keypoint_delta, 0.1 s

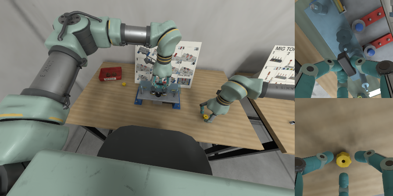R 342 515 258, 0 100 0, 56 0 -83, 42, tips 0 -29 146, 25 15 146, -25 14 147. L 67 380 369, 0 100 1, 13 -1 99, 9, tips 0 19 146, 7 -6 143, -6 -6 143. Base. Camera 544, 0 80 60, 100 0 0

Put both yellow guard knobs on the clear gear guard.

R500511501498499504503499496i500500500m500501500 L499506500501501505500501496t500470481i494521490m505521490 B500500500
